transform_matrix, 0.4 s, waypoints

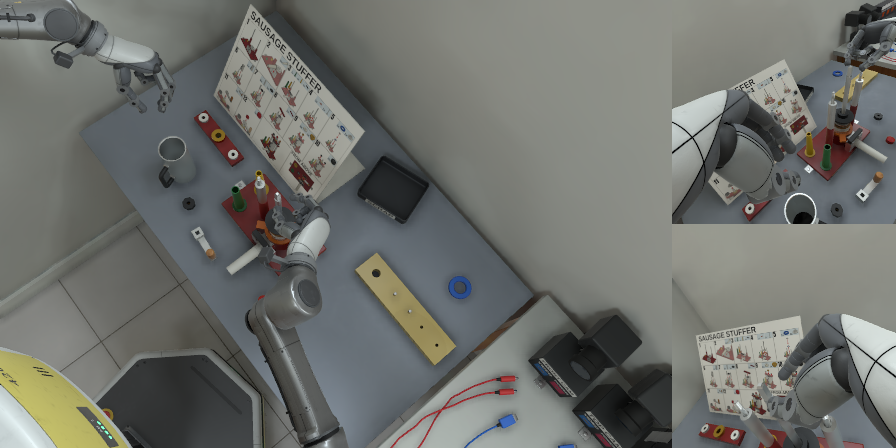R 589 50 290, 19 80 -57, 98 -19 5, 12, tips 15 31 134, 17 70 135, 6 47 78, -11 43 71. L 555 381 331, -25 -34 -91, -82 57 1, 20, tips 16 -32 134, 26 -69 135, 6 -69 135, -11 -43 72. Base. Camera 321 -219 1340, 27 15 -95, 65 -76 7
right matrix: 0.072 0.980 0.185 0.589 0.562 -0.193 0.804 0.050 0.824 0.046 -0.565 0.290; gripper: 0.012; thumb: 0.015 0.031 0.134; index: 0.017 0.070 0.135; middle: 0.006 0.047 0.078; ring: -0.011 0.043 0.071
left matrix: -0.519 -0.819 -0.246 0.555 -0.744 0.574 -0.342 0.381 0.421 0.005 -0.907 0.331; gripper: 0.020; thumb: 0.016 -0.032 0.134; index: 0.026 -0.069 0.135; middle: 0.006 -0.069 0.135; ring: -0.011 -0.043 0.072
base: 0.000 0.000 0.000

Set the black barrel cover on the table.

right matrix: 0.072 0.980 0.184 0.571 0.561 -0.193 0.805 -0.025 0.824 0.046 -0.564 0.304; gripper: 0.025; thumb: 0.015 0.022 0.134; index: 0.016 0.079 0.135; middle: 0.007 0.047 0.080; ring: -0.011 0.044 0.070
left matrix: -0.519 -0.819 -0.245 0.554 -0.744 0.574 -0.341 0.380 0.420 0.005 -0.907 0.331; thumb: 0.015 -0.032 0.134; index: 0.026 -0.068 0.136; ring: -0.010 -0.043 0.072
